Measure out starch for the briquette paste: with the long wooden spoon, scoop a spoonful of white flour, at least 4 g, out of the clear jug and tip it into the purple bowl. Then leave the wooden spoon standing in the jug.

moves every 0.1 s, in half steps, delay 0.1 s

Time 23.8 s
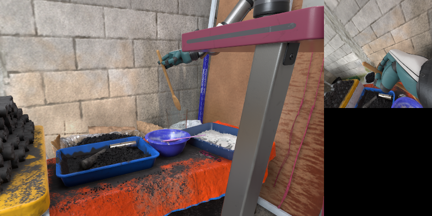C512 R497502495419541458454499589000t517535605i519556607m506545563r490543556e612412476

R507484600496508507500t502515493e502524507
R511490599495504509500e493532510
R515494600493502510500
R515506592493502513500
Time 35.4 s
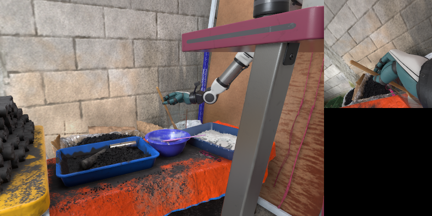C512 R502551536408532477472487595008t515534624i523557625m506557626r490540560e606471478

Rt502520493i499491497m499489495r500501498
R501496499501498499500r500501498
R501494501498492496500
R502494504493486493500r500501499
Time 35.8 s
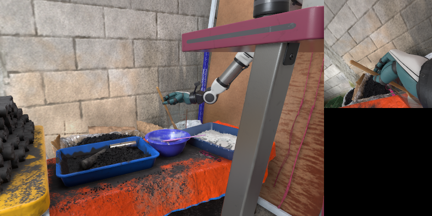C512 R502551536408532477471486595007t515535624i524556625m506556626r490542557e605471478

R502494507487478490500
R502496507488476486500
R499498504499482477500
R500504500511492474500e483466506
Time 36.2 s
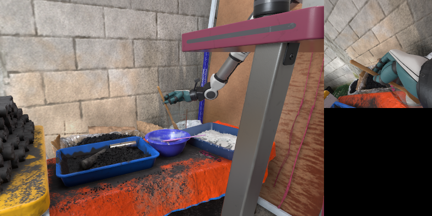C512 R503551537415536461457496590007t515535624i524556625m506556626r490543556e596465480

R497506497518496470500e494460506
R494504494518498470500
R488494492516500471500
R484486491515500476500
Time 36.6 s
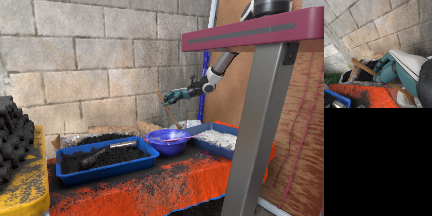C512 R503553537426556463453496588007t515535624i524556625m506556626r490543556e594457481

R480480486514500480500
R475478482514500480500
R467476480516500477500
R463476475516500474500e499470501
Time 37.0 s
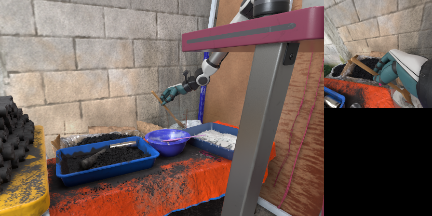C512 R499551534437571470452495588007t515535624i524556625m506556626r490543556e594448482

R470484474512500476500e463456498
R473492477512498478500
R473496479515498478500
R470498480516500474500
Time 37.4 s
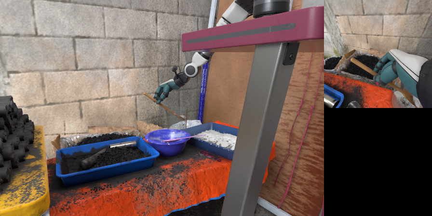C512 R493549530450584477451495587007t515535624i524556625m505556626r490543556e586438481

R468502481519502468500
R470510482520500467500
R471514484523500467500
R477518486523502467500
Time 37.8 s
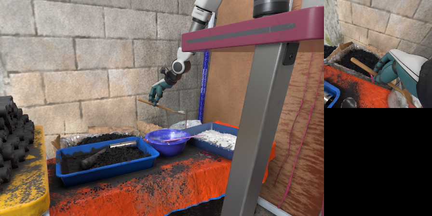C512 R487551526470595488449494586007t515535624i524556625m505556626r490543556e554425471

R477516486522500465500
R484512491520500467500
R487506493519500471500
R491494495514500480500
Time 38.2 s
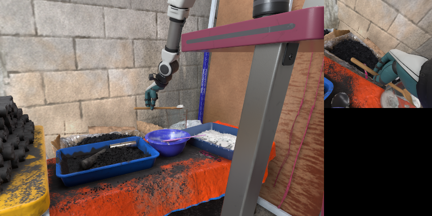C512 R484555525493600503448494585007t515535624i524556625m505556626r490543556e526426453

R497482497508500491500
R501484499504502496500
hold
R499496499501500499500
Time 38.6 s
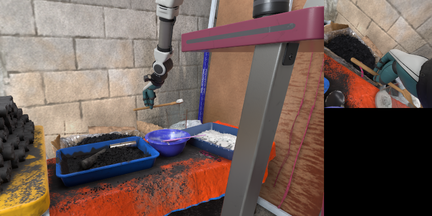C512 R483553524502600509448493585007t515535624i524556625m505556626r490543556e517427444

hold
Ri498491496m500489494r500501500
hold
hold
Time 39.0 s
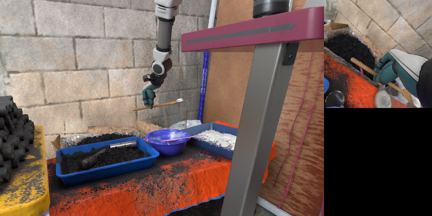C512 R483553524502599510448493585007t515535624i524556625m506556626r490543556e517427444

hold
hold
hold
R498500490503500500500
